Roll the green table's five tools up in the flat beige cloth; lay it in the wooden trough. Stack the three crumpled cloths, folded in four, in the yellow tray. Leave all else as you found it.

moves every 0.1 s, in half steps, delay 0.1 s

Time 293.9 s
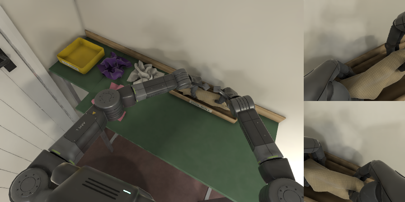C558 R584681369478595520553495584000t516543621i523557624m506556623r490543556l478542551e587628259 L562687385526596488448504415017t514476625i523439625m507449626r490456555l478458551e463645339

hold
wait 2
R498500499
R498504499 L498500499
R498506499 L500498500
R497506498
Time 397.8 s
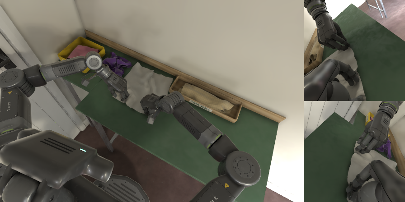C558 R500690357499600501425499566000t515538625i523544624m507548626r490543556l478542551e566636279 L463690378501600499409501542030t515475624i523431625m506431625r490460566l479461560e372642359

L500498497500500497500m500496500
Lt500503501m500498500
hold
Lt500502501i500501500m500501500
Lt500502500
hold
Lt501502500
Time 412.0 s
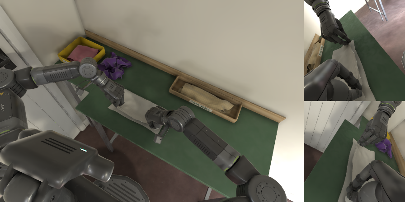C558 R505686337499600501424499565000t515538625i523545624m507548626r490543556l478542551e576634264 L462686363501600499409502541000t517461625i523453625m509448627r490457556l478458551e367640356

R493510500497498498500 L506508492
R492510501 L507510490500500503500
R492508501498500499500 L508508493
R494506501 L506506495
R496504499 L504504495
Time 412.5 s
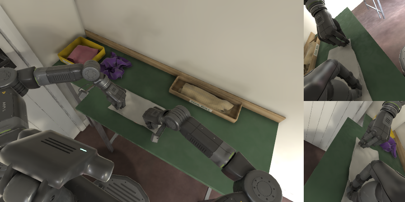C558 R503689338501600499424502565000t515538625i523545624m507548626r490543556l478542551e575635266 L464689362499600500409499541000t516461625i523453625m509448627r490457556l478458551e369640357

hold
hold
hold
R502498497t501513495i499498499m498494496l500500501 L498498499t500481492i499504498m497511494
R504498495t500503498i502508502m499505499r500498504l501498502 L497498500t499494497i501493501m498500497r500502503l501501503
R505498494t500489499i502521502m500517500r500496505l500499504 L494498501t499511499i502481502m498486499r500502507l501503505
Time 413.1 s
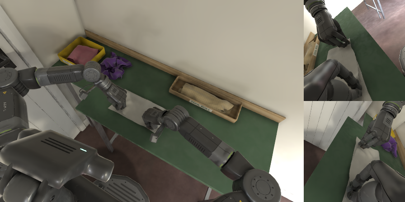C558 R503689338501600499424501565000t515538624i523547624m506550625r490543557l478541551e575635266 L464689362499600500409499541000t517461625i523452624m509448627r490457557l478458551e368640357

R505498494t500483500i501523501m500522500r500498509l501498505 L494498501t498519500i502478501m499481499r500502508l501502507
R505498494t499482501m500520500 L494496501t499520500i500482500m499481500
R504498495t500490501i499511500m499510500r500500504l500500502 Lt499511500i499484499m499490500r500501503l500500504
R504498495r500500502l500500502 L497498500i499491499r500500502l500500502
R505498494502500501500 L494498501i500498500
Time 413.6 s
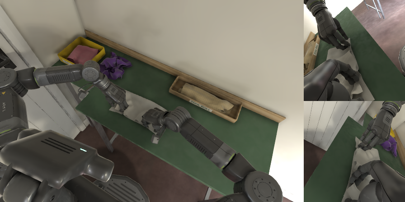C558 R504689337501600499424501565035t515521625i524571626m506572625r490540565l478540556e575635265 L463689363499600500409499541037t515479624i524427625m507428626r490460565l478461559e368640357

R505498494 L494498501r500500501
R505498494l500500502 L494496501500500497500i500503501
R505496496 L494498501
R505498496e504494495 L494498501i500501500
R506498495l501500501 L496498502
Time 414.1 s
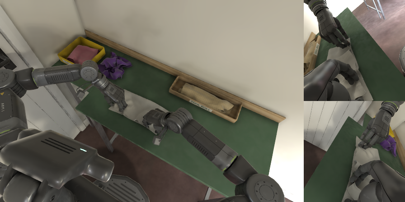C558 R505689336500600500424501565036t515521625i524572626m506572626r490540566l478539559e576636264 L461689363500600500409500541037t515479624i524427626m506428626r490460566l478461559e366640356

R505498494 L497496500
R504496495502500501500 L497496500
hold
L500498497
hold
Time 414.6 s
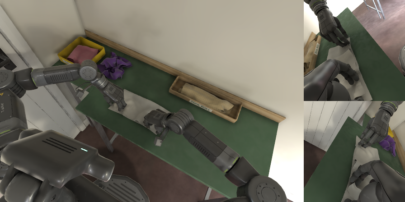C558 R506689335500600500424500565036t515521625i524572626m506572626r490540566l479539560e577635262 L461689364500600500409500541037t515479624i524428625m506428626r490460566l478461559e365641356

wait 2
R502486497 L501486498t500502500i500497500m500497500
R506470495502500501500 L504472498t500505500i500495500m500495500
R515452494505500504500 L511460499
R524446491507502508500 L520458497500502500500
R538450486508504509500 L536464495e535482517
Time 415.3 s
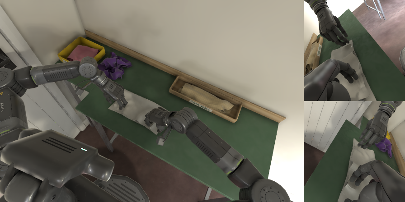C558 R508681335497600503424496565036t515521625i524572626m506572626r490540566l479539560e578633258 L463683364500600500409500542046t514483624i524423625m506423626r490460566l478461559e367639357

R549456485508506509500 L553474493500504500500e549484522
R557462485508508509500 L564486491500504500500e562490525
R558464487508510509500 L566492490498504499500e561498522
R553468487507510508500 L564502489498506499500e561502519
R546472490507510508500 L561512489501506498500e562506517
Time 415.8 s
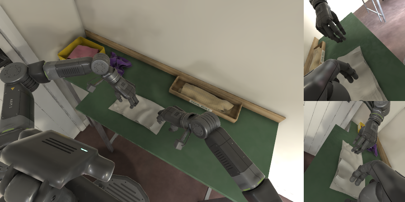C558 R521672332491599510429487569036t515521625i524572626m506572626r490540566l479539560e582633247 L476679362501600499410501544046t514484624i524423625m506423626r490460566l478461559e378636361

R542476492507510508500 L560518491501506498500e559508515
R538480494505510506500 L554518491501506498500
R528482496505508504500 L540514493
R518486496 L526508495500502500500
R508492496502502501500 L512502497
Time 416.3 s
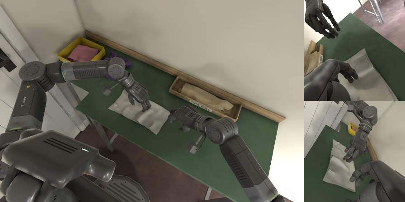C558 R530667331487598516436479574036t515521625i524572626m506572626r490540566l479539560e583634236 L490684361501600500413501549046t514484624i524423625m506423626r490460566l478461559e393638365

hold
hold
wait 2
R497498500
R494498501 L496498499
hold
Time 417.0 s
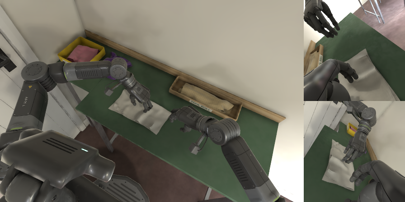C558 R531667331486598516436479574036t515521625i524572626m506572626r490540566l479539560e584635236 L491684360501600499413501549046t514484624i524423625m506423626r490460566l478461559e394639365

hold
R498498499
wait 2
L498500499500502500500t501505500i500495500m500495500
L500502500t501507500i500493500m500493500
L500506500
L500508500501502498500
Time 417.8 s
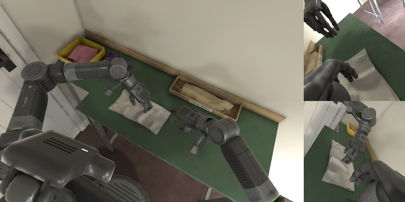C558 R530667331486598516436479574036t515521625i524572626m506572626r490540566l479539560e583635236 L491685361501600499413501550056t515489625i524418625m506418626r490460566l478461559e394639365

L500506500
L501502498498502499500
hold
L498500499500500500500
L498498499
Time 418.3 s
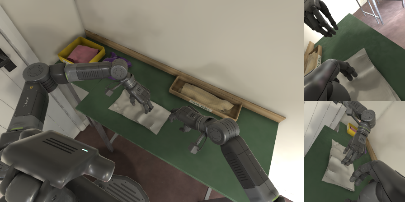C558 R530667331486598516436479574036t515521625i524572626m506572626r490540566l479539560e583635236 L491686361501600499414502551060t515490624i524416625m506416626r490460566l478461559e395640365

hold
hold
L498502499
L498508499
L498516499
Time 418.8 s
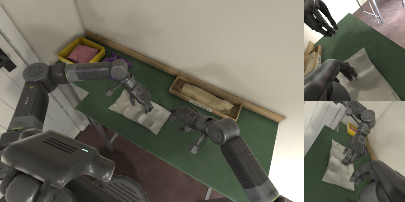C558 R530667331486598516436479574036t515521625i524572626m506572626r490540566l479539560e583635236 L491687361501600499414501551060t515490624i524416625m506416626r490460566l478461559e394640365

L498518499
L498516499
L498510499
hold
hold
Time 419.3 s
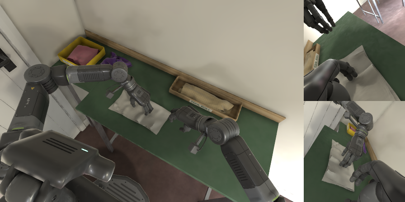C558 R530667331486598516436479574036t515521625i524572626m506572626r490540566l479539560e583635236 L491690361501600499414501550060t515491624i524416625m506416626r490460566l478461559e394642365

hold
Lt500493500i500505500m500505500
hold
Li500505500m500505500
Lt500495500i500505500m500505500
Li500505500m500505500
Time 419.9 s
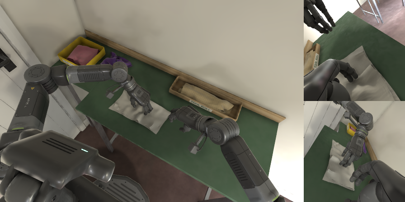C558 R530667331486598516436479574036t515521625i524572626m506572626r490540566l479539560e583635236 L491690361501600500414501550051t515487624i524421625m506421626r490460566l478461559e395642365

L498502499t500496500i500505500m500505500
Lt500496500i500505500m500505500
Lt500495500i500505500m500505500
Li500505500m500505500
Lt500495500i500505500m500505500
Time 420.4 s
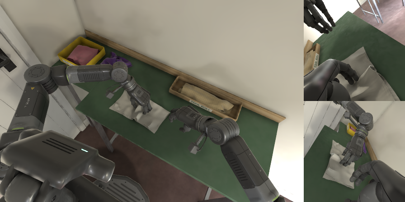C558 R530667331486598516436479574036t515521625i524572626m506572626r490540566l479539560e583635236 L491690361501600500414501550040t515484625i524429625m506429625r490460566l478461559e395642365

Lt500495500i500505500m500505500
Lt500494500i500505500m500505500
Lt500494500i500505500m500505500
Lt500493500i500505500m500506500
Lt501493500i500505500m500506500
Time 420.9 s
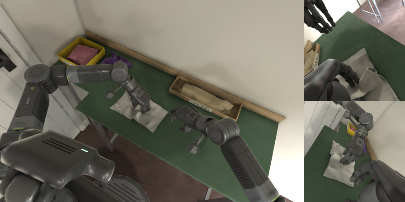C558 R530667331486598516436479574036t515521625i524572626m506572626r490540566l479539560e583635236 L491690361501600500414501550028t514479625i524436626m506436626r490460566l478461559e395642365

Lt501493500i500506500m500506500
Lt501493500i500506500m500506500
Lt500492500i500506500m500506500
Lt500492500i500506500m500506500
Lt500492499i500506499m500506499
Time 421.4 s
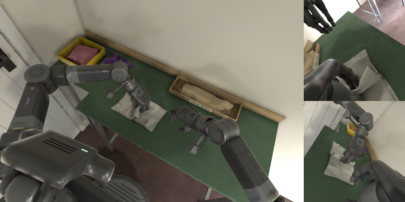C558 R530667331486598516436479574036t515521625i524572626m506572626r490540566l479539560e583635236 L491690361501600500414501550011t514471625i524445626m506445626r490460566l478461559e395642365

Lt501492499i500506499m500506499
Lt501492499i500506499m500506499
Lm500505500
Lt501496499m500502499
Lt501489497i498504499m499505498r500500499l501500499
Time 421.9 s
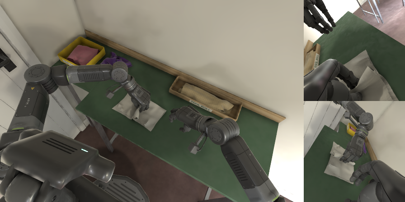C558 R530667331486598516436479574036t515521625i524572626m506572626r490540566l479539560e583635236 L491690361502600500414502550003t515467625i525449626m507450626r490460566l478461559e395642365

Lt502482494i497507497m499508496r500500497l501500497
Lt502477492i497509496m498510495
Li497509496r500500497
Lr500500497l501500498
Ll501500498
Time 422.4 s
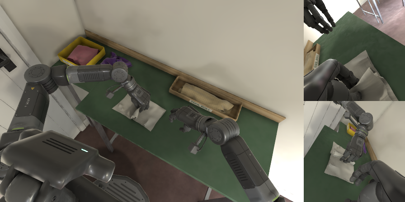C558 R530667331486598516436479574036t515521625i524572626m506572626r490540566l479539560e583635236 L491690361502600499414502550000t514466625i524450625m504451626r490460562l479461556e395642365

Lt503479493r500500497l500500498
Lr500500497l500500498
Ll500500498
L497500500r500499497l500499498
L497492500l500499498
L497480500
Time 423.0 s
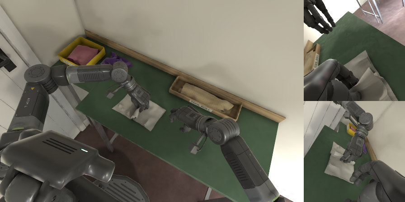C558 R530667331486598516436479574036t515521625i524572626m506572626r490540566l479539560e583635236 L491690361501600499414502550000t514465625i523450625m504451626r490460558l479460553e395642365

L497462500r500499499l500499499e500478500
L497448498l500499499e500472500
L497444498r500499499e500472500
L497444498r500498499
L499444502
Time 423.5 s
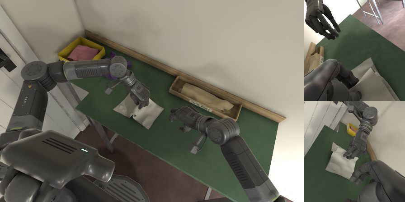C558 R530667331486598516436479574036t515521625i524572626m506572626r490540566l479539560e583635236 L491680361501600499414501550000t514465625i523450625m504451626r490458556l478459551e394636365

L498444499500498500500
L498442499
L497444498r499500500
L497444500
L498444499e507470498
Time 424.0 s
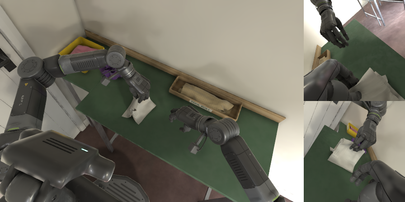C558 R530667331486598516436479574036t515521625i524572626m506572626r490540566l479539560e583635236 L490666361501600499413502550000t514465625i523450625m504451626r490457556l478458551e395631365

L498444499
L497448500
L496466499
hold
hold
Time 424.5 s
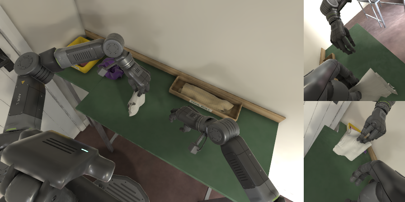C558 R530667331486598516436479574036t515521625i524572626m506572626r490540566l479539560e583635236 L490655361501600499413501550000t514465625i523450625m504451626r490457556l478458551e396626364

hold
hold
L485494506502492501500
L471490515502484501500
L451484525500474500500
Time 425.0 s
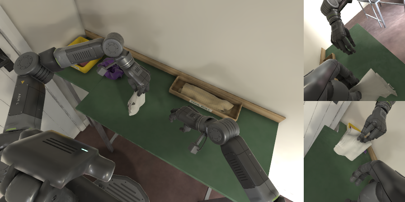C558 R530667331486598516436479574036t515521625i524572626m506572626r490540566l479539560e583635236 L490655362501600500412501548000t514465625i523450625m504451626r490457556l478458551e395625364

L437482533500468500500
L431480538500464500500e431488482
L430484539500464503500
L431486538499464502500
L430490539500466500500
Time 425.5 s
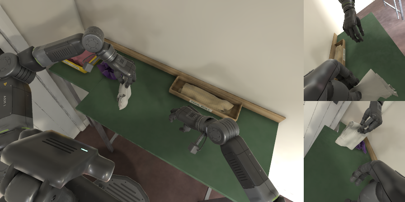C558 R530667331486598516436479574036t515521625i524572626m506572626r490540566l479539560e583635236 L475651370500600500403500523000t514465625i523450625m504451626r490457556l478458551e380624360

L428492541500468500500
L427496540502468501500
L427498540502468501500e442504471
L427498540500468500500
L430498539500468500500
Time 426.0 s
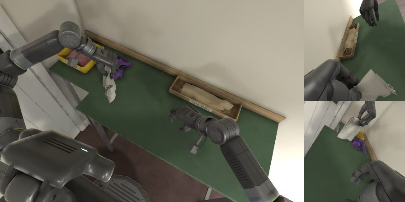C558 R530667331486598516436479574036t515521625i524572626m506572626r490540566l479539560e583635236 L455650381500600500400500491000t514465625i523450625m504451626r490457556l478458551e361626352

L430498539500468500500
L430498539502468501500
L428496541502468501500
L430498539499468502500
L430498539500468500500
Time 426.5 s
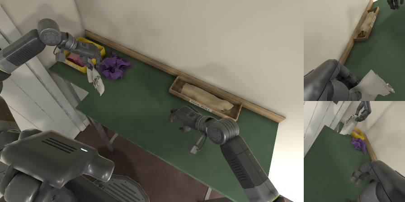C558 R530667331486598516436479574036t515521625i524572626m506572626r490540566l479539560e583635236 L439650391500600500406500466000t514465625i523450625m504451626r490457556l478458551e353628347

L430498539500468500500
L427498540502470501500e473504477
L430498539500470503500e477502480
L430498539500470500500e481504483
L431502541499472502500e487508487
